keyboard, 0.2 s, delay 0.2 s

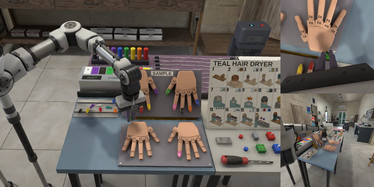R -29 741 731, -1 100 0, -90 -1 -43, 13. Base. Camera 1665, 1 64 77, 100 -2 0

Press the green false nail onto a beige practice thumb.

> d39 s22 e16 x13
